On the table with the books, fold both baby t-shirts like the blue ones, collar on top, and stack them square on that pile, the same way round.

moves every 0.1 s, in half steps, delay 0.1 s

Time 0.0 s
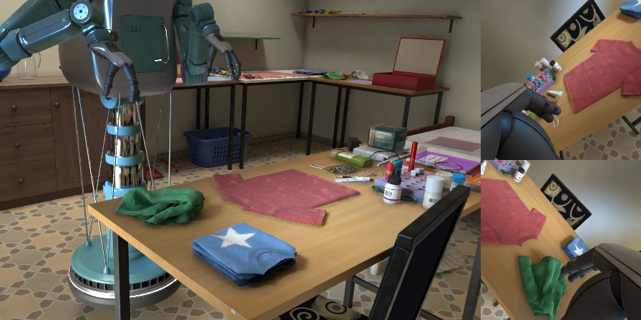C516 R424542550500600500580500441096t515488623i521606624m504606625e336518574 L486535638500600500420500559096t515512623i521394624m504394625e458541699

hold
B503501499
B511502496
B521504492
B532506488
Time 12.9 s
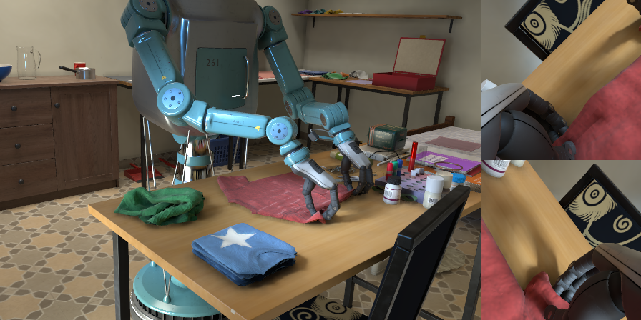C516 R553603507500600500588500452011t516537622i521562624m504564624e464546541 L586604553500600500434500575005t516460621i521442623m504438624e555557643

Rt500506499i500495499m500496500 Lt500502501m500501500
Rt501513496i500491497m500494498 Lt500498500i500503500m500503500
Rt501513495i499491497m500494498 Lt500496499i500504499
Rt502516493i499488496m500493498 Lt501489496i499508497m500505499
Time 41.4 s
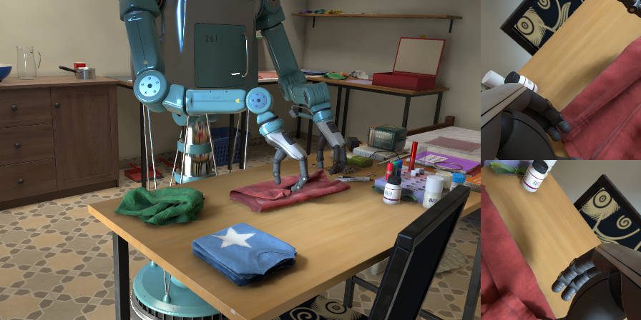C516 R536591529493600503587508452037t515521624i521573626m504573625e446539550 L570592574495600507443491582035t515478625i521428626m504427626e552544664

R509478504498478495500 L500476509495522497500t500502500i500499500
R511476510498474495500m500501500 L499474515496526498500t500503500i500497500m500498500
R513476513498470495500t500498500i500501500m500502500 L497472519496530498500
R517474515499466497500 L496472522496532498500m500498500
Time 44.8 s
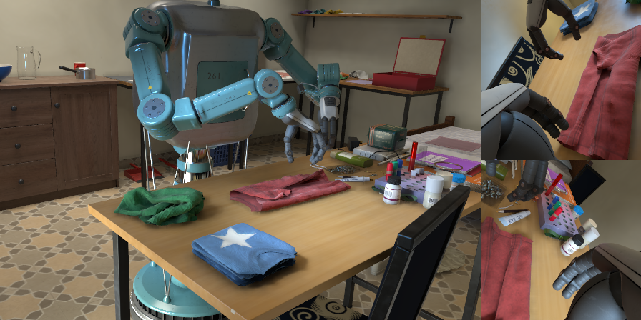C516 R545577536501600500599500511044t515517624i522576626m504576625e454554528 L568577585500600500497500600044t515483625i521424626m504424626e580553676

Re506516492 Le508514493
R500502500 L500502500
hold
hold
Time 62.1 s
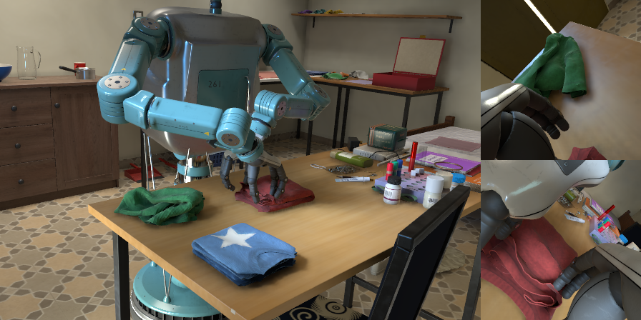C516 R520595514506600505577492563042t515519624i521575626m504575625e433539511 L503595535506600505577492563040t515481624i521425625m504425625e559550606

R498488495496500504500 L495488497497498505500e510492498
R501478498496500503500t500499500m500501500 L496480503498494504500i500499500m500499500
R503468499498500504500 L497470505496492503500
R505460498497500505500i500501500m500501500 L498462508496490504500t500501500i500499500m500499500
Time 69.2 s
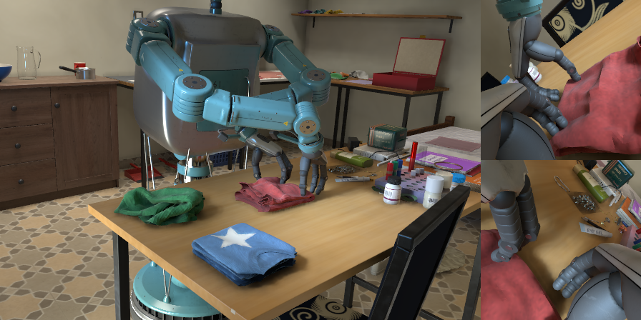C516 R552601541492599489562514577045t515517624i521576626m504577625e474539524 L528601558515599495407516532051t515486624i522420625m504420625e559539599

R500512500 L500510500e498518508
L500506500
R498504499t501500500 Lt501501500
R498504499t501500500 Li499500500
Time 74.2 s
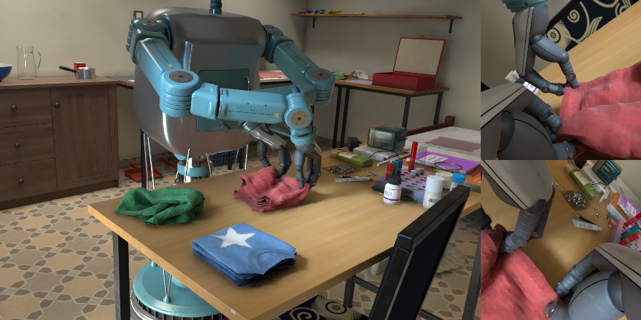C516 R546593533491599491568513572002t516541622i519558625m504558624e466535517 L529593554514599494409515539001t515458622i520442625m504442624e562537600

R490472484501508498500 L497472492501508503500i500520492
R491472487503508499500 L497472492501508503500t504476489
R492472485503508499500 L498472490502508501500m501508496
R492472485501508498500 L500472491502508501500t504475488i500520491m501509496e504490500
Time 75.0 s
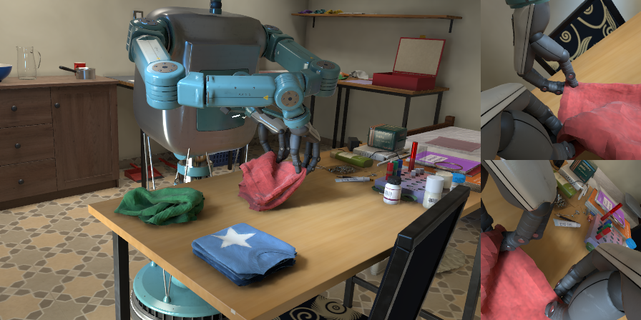C516 R543580526493600494577509563002t516541622i519558625m504557624e459529512 L528580549511599495415512551001t514458623i517442625m504443624e566528598

R493466479503512495500 L504466487503512499500e512442490
R494466477503512495500 L504466487504512500500e510440494
R496466478503514495500 L507466486503512499500e511442496
R496468478502514496500 L510468485503514499500e511454501
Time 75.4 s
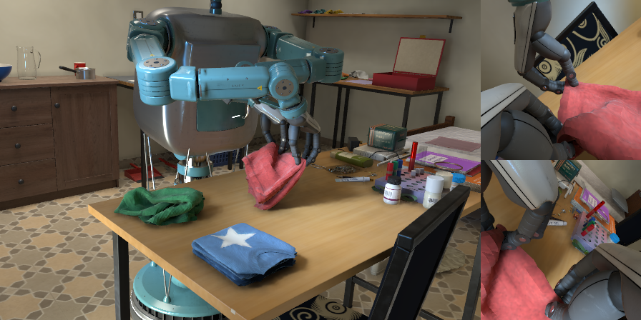C516 R542573522496600496583506556002t516541622i519558625m504557625e454527510 L529572546511599495420512559001t514458623i517442625m504443624e568516597

R496470478502514496500 L510470485503514499500e513468504
R497470479503512495500 L509470487503514499500
R499482488502508496500 L506482492
hold
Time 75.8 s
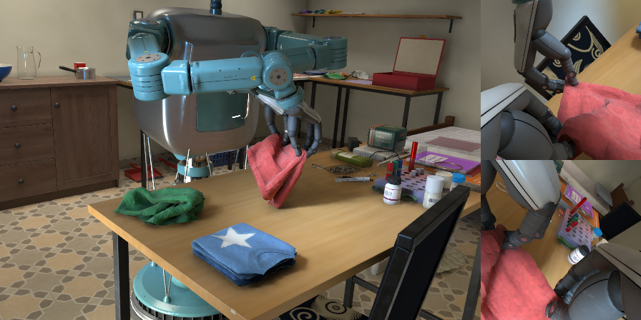C516 R541567518499600498588502548002t516541622i519558625m504557625e451525508 L531566543511599496426511567001t515458623i517442625m504443624e570510598

hold
hold
L499500502
hold
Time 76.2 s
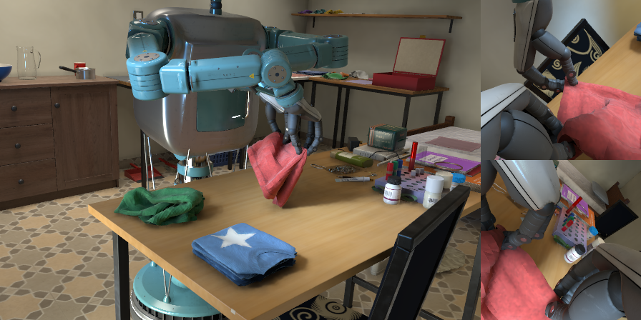C516 R541566517499600498588502548002t516541622i519558625m504557625e451525508 L531566543511599496426511567001t515458623i517442625m504443624e570510598

hold
L500500500
hold
hold
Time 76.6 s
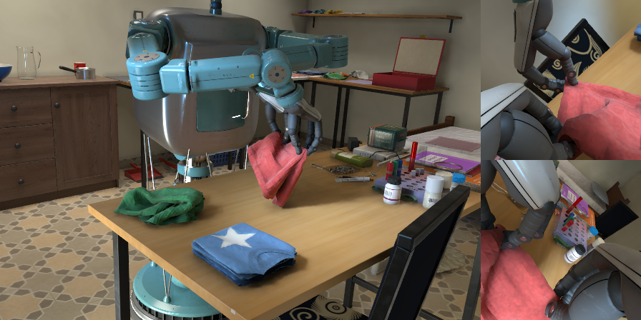C516 R541566518499600498588502548002t516541622i519558625m504557625e451525508 L531566543511599496426511567001t515458623i517442625m504443624e570510598

hold
R498490490501506498500 L505490494503506499500
R499478484503512495500 L512478490504512497500
R498474481502516492500 L515474487504516497500
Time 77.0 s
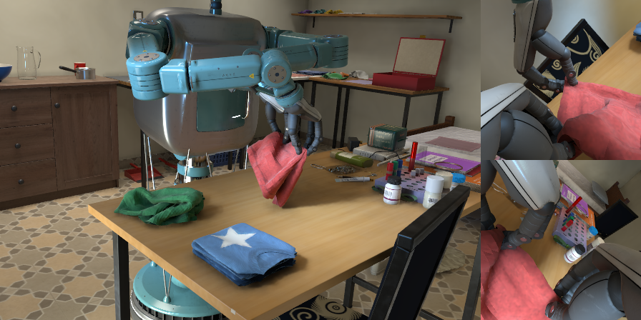C516 R541565516500600499589501545002t516541622i519558625m504557625e450524508 L532565542512599497428511569001t515458623i517442625m504443624e571509598

R500478482501516494500 L516478490501516498500
R502482483501516494500 L519480489501516498500
R504482484501516494500 L521482490504518497500
R502482483502518492500 L521484488504520496500
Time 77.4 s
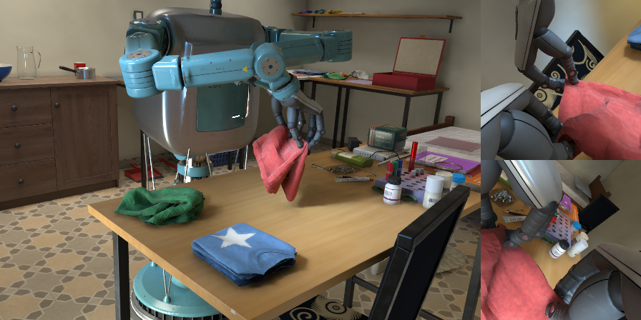C516 R541561513505600500594496535002t516541622i519558625m504558625e447523507 L536560540513599497437511577000t515458623i517443625m504443624e575505601

R502482483502522492500 L524484487503520495500
R504484484502524492500e479490496 L527484487501522494500
R504484482500524491500 L530482486501522494500
R504482482499524488500 L530482484501524494500
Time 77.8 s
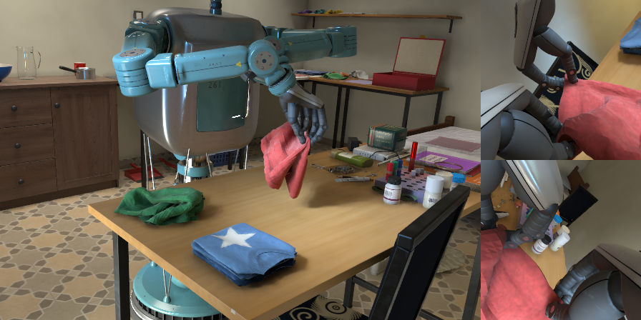C516 R542557509510599500598490519002t515541622i519558625m504558625e443522506 L541557537517599496451512586000t515458623i517443625m504443624e579502606

R502484483499526488500 L531484482502524492500e520482523
R504484484499526488500 L532486480500526491500e518482522
R504486484498526490500 L533484483500526491500
R505486485498528490500 L533486483499526493500
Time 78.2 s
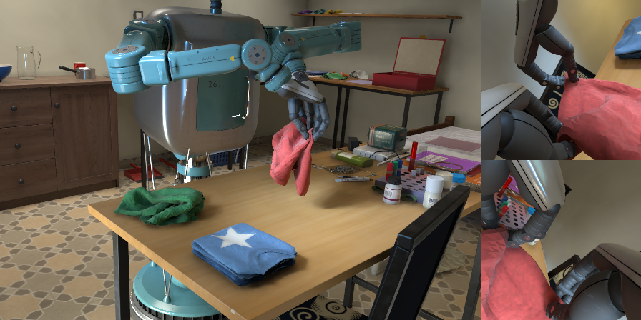C516 R543553506518598497598482501002t515541622i519558625m504558625e440522506 L548553533522597493468514594000t515458623i517443625m504443624e583499610

R504486487496528489500 L532486480499526493500
R504486488496526489500 L532488480497526492500
R504488488496526491500 L530488479497524492500
R505490489496526491500 L532488480497524492500
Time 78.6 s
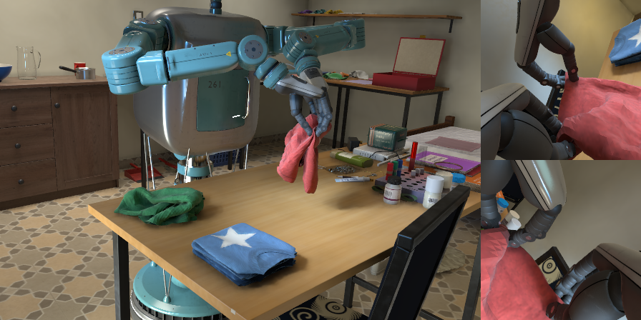C516 R544551503524597491596475485002t515541622i519558625m504558625e439522506 L554551529525596489485515598000t515458623i517442625m504443624e586498614

R506490492496524491500 L530488481496522494500
R506490492495522493500 L526490484496520494500
R505490494496520494500 L523492485498520495500
R504494496496518494500 L523494485498518495500
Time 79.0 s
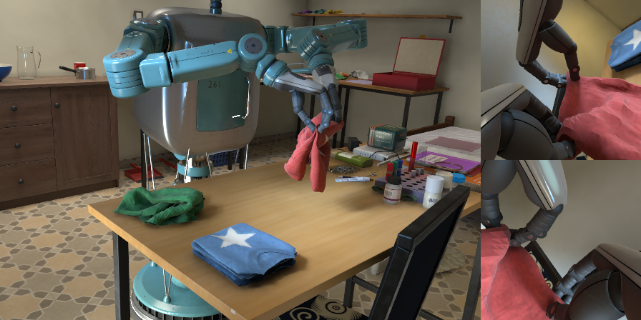C516 R546548501527595483589468468002t515541622i519558625m504558625e440524506 L560548525528594482504518598000t516458623i517442625m504443624e589497618

R504496496496516496500 L520496487497516496500e504494509
R504494496496514496500 L517496488497512496500
R502494496497512496500 L513496491496510498500
R501498498498508499500 L510498494498506499500
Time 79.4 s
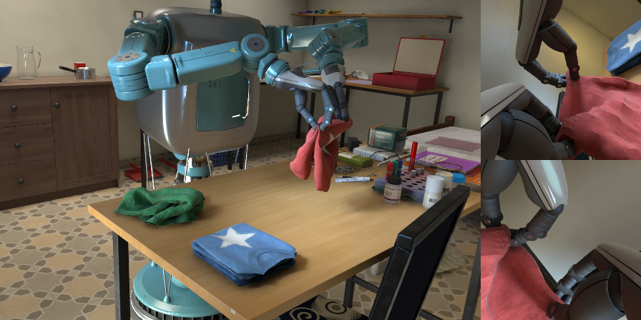C516 R547547500529593477584464459002t515541622i519558625m504558625e442526507 L564547522528593477515519597000t516458623i517442625m504443624e590497620

R501498498498504499500 L506498496500504500500
hold
L500500500
hold
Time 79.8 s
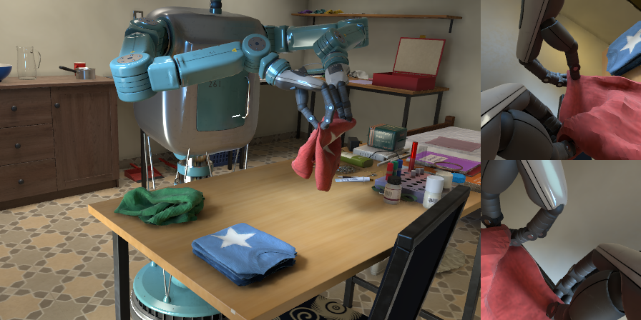C516 R547546500529593476582463457002t515541622i519558625m504558625e443526507 L565546521528593476518520596000t516458623i517442625m504443624e590497620

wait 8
B501497499
B503489495
B507476490
B512463485
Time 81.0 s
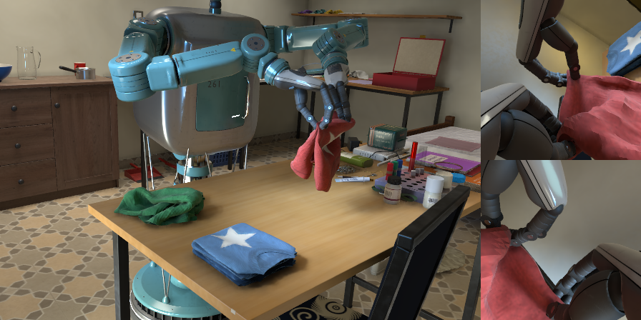C516 R546546498528593475582463456002t515541622i519558625m504558625e441526506 L564546519527593475518520596000t516458623i517442625m504443624e589497618

L496502494501500498500 B515453481
B517447478
L500500500 B518444476
B518444477
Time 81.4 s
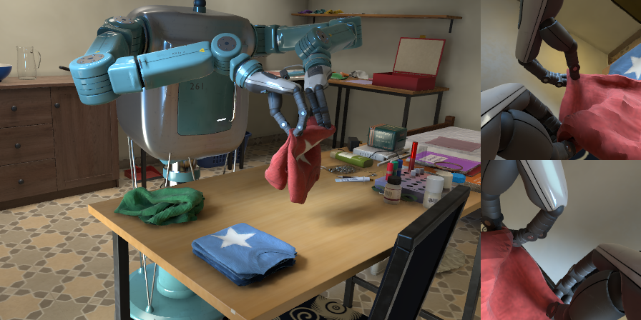C516 R527546476527593474580463452002t515541622i519558625m504558625e423526490 L546546496526593474524520595000t516458623i517442625m504443624e577497594

B516447478
B514454481
B511464485
B508477490
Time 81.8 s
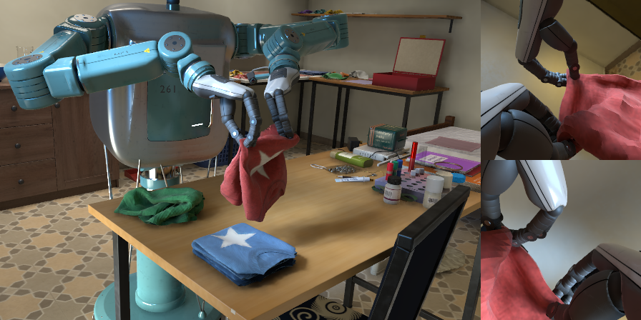C516 R500546449525593472576463446002t515541622i519558625m504558625e396526470 L521546468525593472531519593000t516458623i517442625m504443624e557497561

B503490496
L504498504
hold
hold
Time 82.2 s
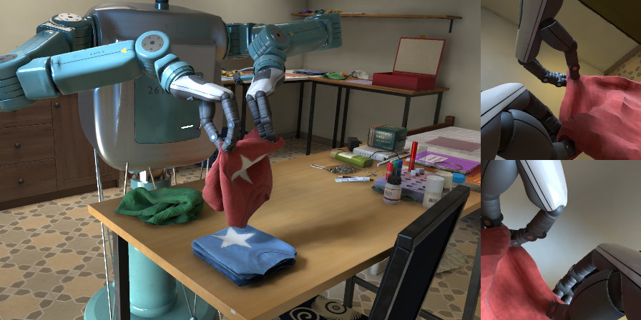C516 R496546446525593472575463445002t515541622i519558625m504558625e394526468 L517546464524593472532520593000t516458623i517442625m504443624e556497559

hold
hold
hold
hold
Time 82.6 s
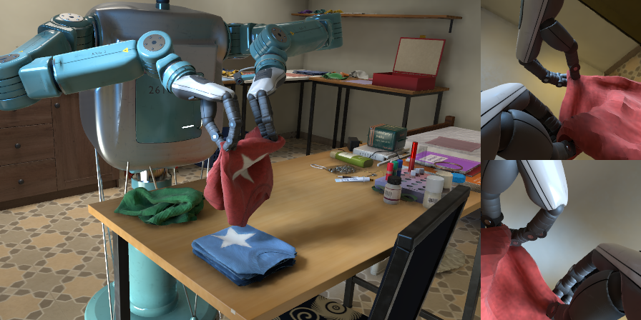C516 R496546446525593472575463445002t515541622i519558625m504558625e394526468 L517546464524593472532520593000t516458623i517442625m504443624e556497559

hold
R500500500 L500500500
hold
hold
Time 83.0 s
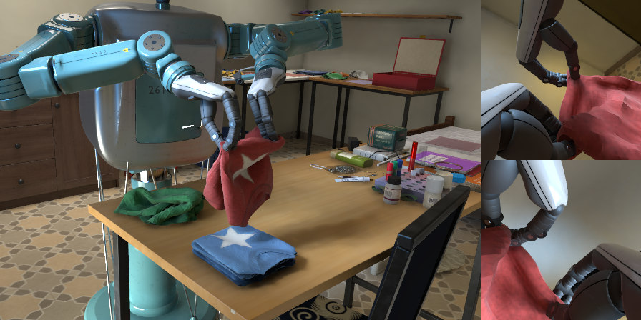C516 R496546446525593472575463445002t515541622i519558625m504558625e394526468 L517546464524593472532520593000t516458623i517442625m504443624e556497558

hold
hold
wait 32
R501500498496500498500 L501500498496500498500
R500502496494500495500 L502502496494500495500
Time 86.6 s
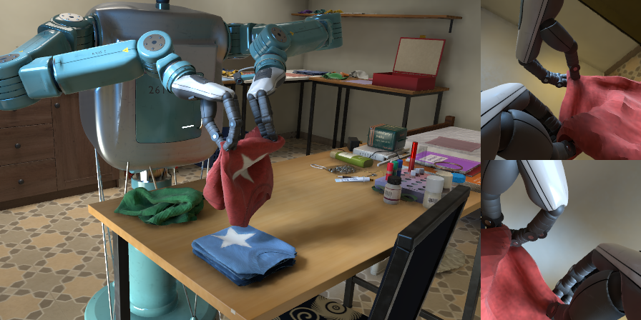C516 R496546445525592471575462446002t515541622i519558625m504558625e394526468 L517546464525592471532520592000t516458623i517442625m504443624e556497559

R501506494491500491500 L504504493491500491500
R503506490487500487500 L504508491487500487500
R504508487481502484500 L506510487481500484500
R505510485478502482500 L507510486478500482500
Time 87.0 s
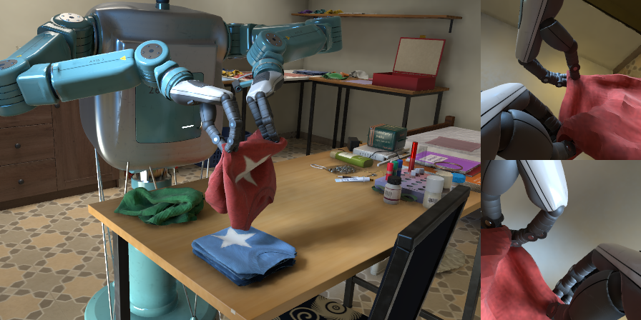C516 R497547444532588464572453449002t515541622i519558625m504558625e392529469 L518547462531588464534525591000t516458623i517442625m504443624e556499558

R506510483475500479500 L508510484475500479500
R506510483473500478500 L508510484473500478500
R506512483473502478500m501490495 L508510484473500478500
R508510484473502478500 L509510482473500478500
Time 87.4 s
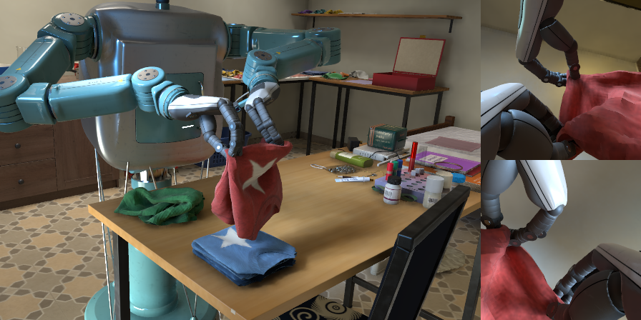C516 R499549440544574449563435459002t515542622i519558625m504558625e390537473 L520549458543575449539536585000t516458623i517442625m504443624e556506558

R508510484475500479500e497544523 L508510484475500479500e496532496
R505508485477500479500 L509510487479500480500
R507508486478500482500 L506510487480500481500
R507508486479500483500 L506510487479500483500
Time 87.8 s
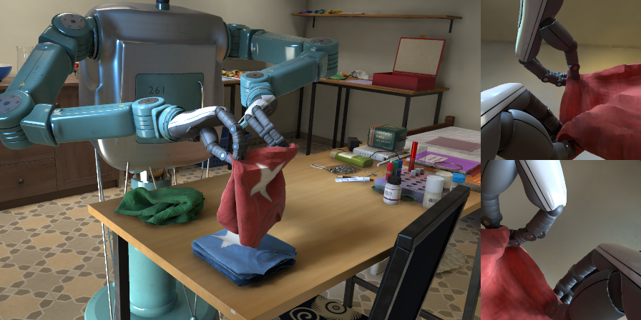C516 R501550436554555437551418473002t515542622i519558625m504558625e390549479 L522550454554556437545544578000t516458623i517442625m504443624e554515556

R507508486479500483500 L509510487478500482500
R507508486479502480500 L512508486479500480500
R507508486479502480500 L510510485479500480500
R507510486478500482500e525534530 L509510487478500482500
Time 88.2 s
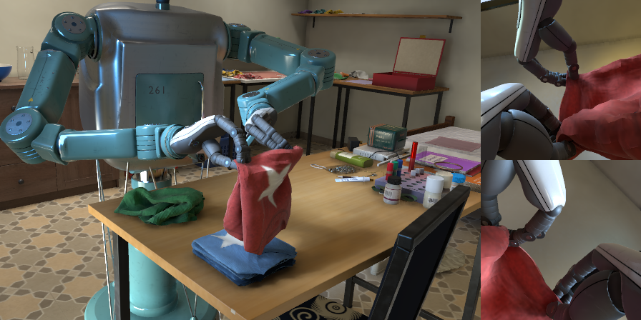C516 R503551432560538430539409485001t515542622i519558625m504558625e394559487 L524552450560538430552549570000t516458623i517442625m504443625e552523556

R507510486479500485500t503524489e525516517 L506508487479500483500
R506508487480500486500 L508508488481500484500
R505506489483502485500 L508506488484500487500
R506504492486500488500i501478491 L507506490486500488500
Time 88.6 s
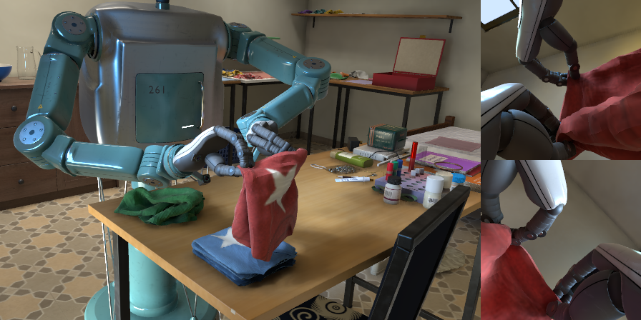C516 R504553429563521426529404498001t515542622i519559625m504558625e398561489 L526553448563521426557552563000t516458623i517442625m504443625e549528555

R504500496489500490500 L505504494491500491500
R502500496492500494500 L502502496494500495500
R501500498t504524488m500490496
L500502500
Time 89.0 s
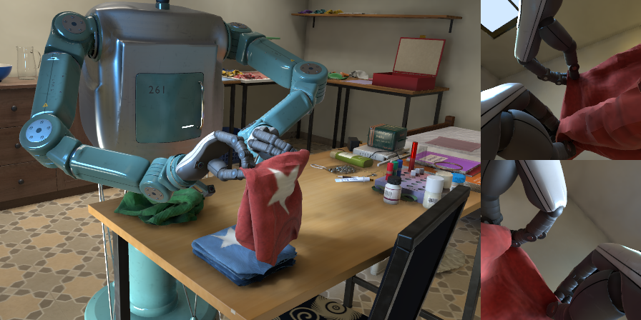C516 R505553429564514425525403504001t515542623i516558625m504557625e401560488 L526553447564514425560553560000t516458623i517442625m504443625e548530554

hold
Rt504525488m501490495
hold
hold
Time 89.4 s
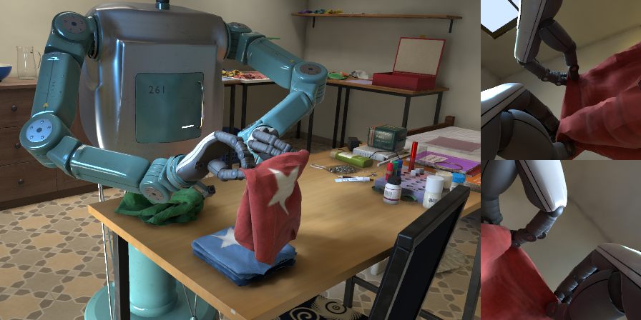C516 R505553429564514425525403504001t515542623i516558625m503557625e401560488 L526553447564514425560553561000t516458623i517442625m504443625e548530554

Ri503478491
hold
hold
Rt502527487m501489495
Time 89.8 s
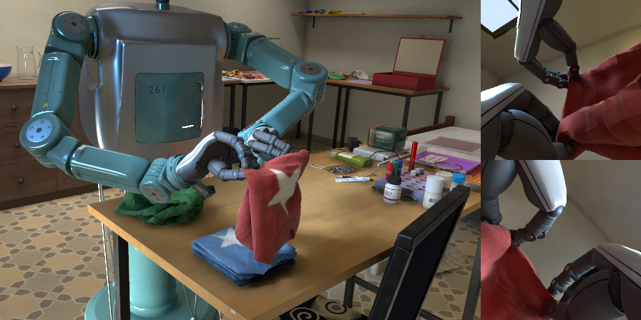C516 R505553429564514425525403503000t517540623i527554625m504557625e401560488 L526553447564514425560553561000t516458623i517442625m504443625e548530555

hold
hold
Rt502529486m501489495
hold
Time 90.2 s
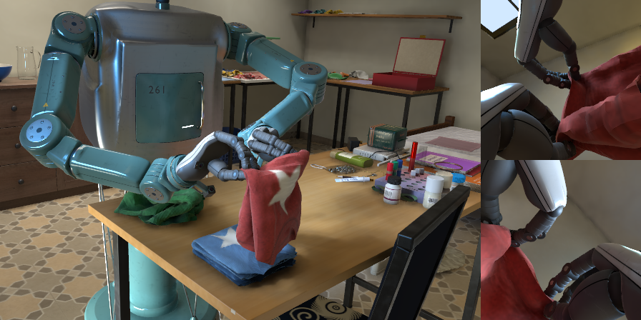C516 R505553429564514425525403503000t517540624i527553625m504557625e401560488 L526553447564514425560552561000t516458623i517442625m504443625e548530555

hold
Rm500488494
hold
hold
hold
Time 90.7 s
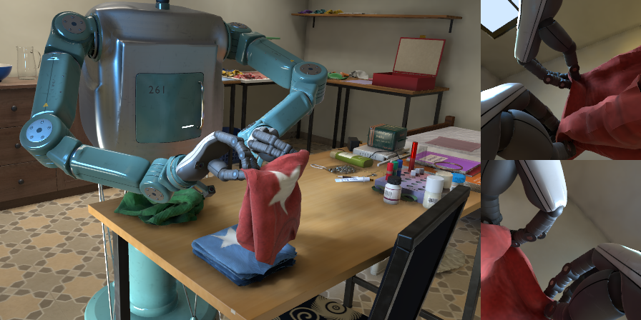C516 R505553429564514425525403503000t516540624i527553625m504556626e401560488 L526553447564514425560552561000t516458623i517442625m504443625e548530554

hold
R501504498 L503502499e498496495
R502508496 L504508497
R505514494 L507514495
R506520492 L508520493
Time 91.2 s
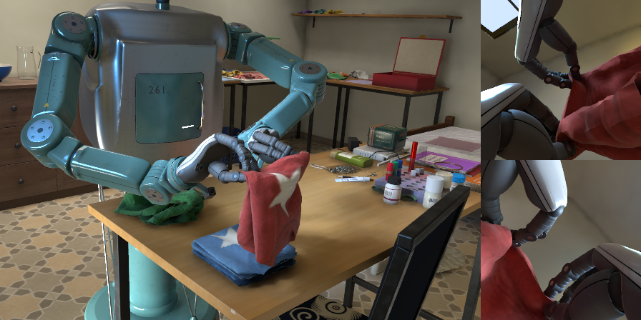C516 R506555428564514425525403503000t516540624i527553625m504556626e402560488 L527555446564514425560553561000t516458623i517442625m504443625e547530554

R507524490 L509524491
R508528488 L509528491
R507528490 L509528491
R507528490 L509530491
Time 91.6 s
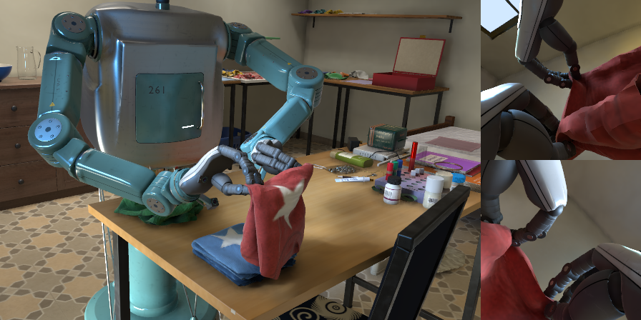C516 R507559426564514425525403503000t516540624i527553625m504556626e405559488 L529559444564514425560553561000t516458623i517442625m504443625e545533553

R505526494 L508526493
R504524496 L504524496
R500522500 L499520502
R496518504502500501500 L496516504
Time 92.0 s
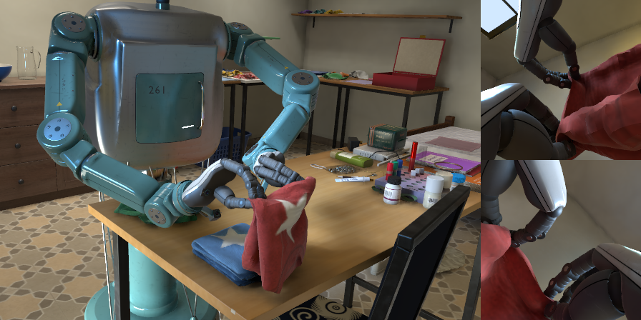C516 R509565425564514425525403504000t516540624i527553625m504556626e409559488 L530565443564514425560552561000t516458623i517442625m504443625e543536553

R491516509504500502500 L494514508502498501500e498502499
R487514512503500504500 L491516513503498504500e502500501
R485514513504500504500 L487514516504500504500e504502504
R484514514504500504500 L487512518504500504500
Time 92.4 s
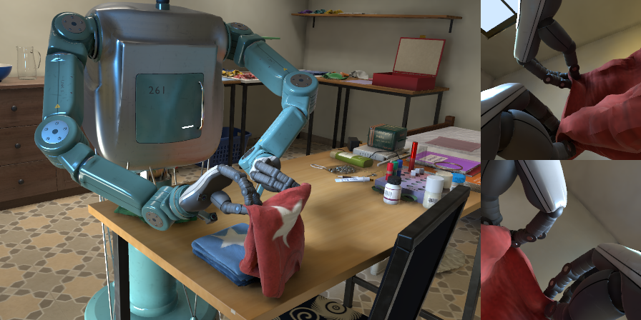C516 R506568427564517425527404501000t516540624i527553625m504556626e406561489 L527569446564517425559552562000t516458623i517442625m504443625e542537553

R485514517504500504500 L487512518505500503500
R485514517504500504500 L485514517505500503500
R485512517506500505500 L485512517506500505500
R485512517508500506500 L485512517507500508500
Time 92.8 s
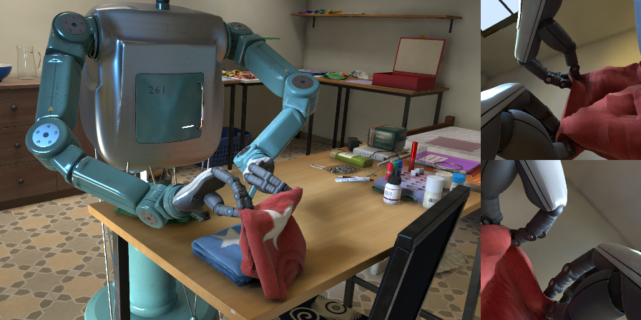C516 R504571431564521426529404498000t516540624i527553625m504556626e402562491 L525571449564521426558551564000t516458623i517442625m504443625e543538554

R482512518508500506500 L485512517509500509500
R481514520509500509500 L484512519509500509500
R481512520511500510500 L483512521511500510500
R483512521511500510500 L483512521512500508500
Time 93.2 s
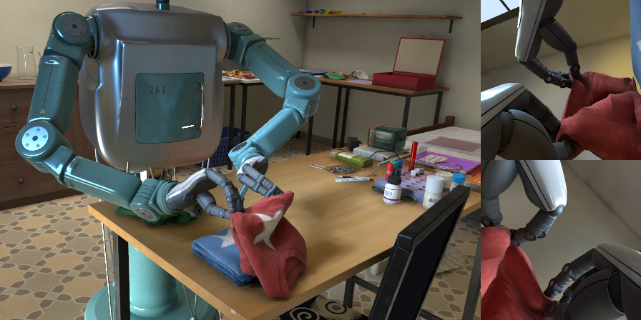C516 R500574435562530427535407491000t516540624i527552625m504556625e396565493 L521574453562530427554551567000t516458623i517442625m504443625e545539556

R485512517511500510500 L487512518512500508500
R487510513510500507500 L488510514510498507500
R490506511506500505500 L490506511508498506500e503494499
R492504507504500504500 L494504508504500504500e503492499
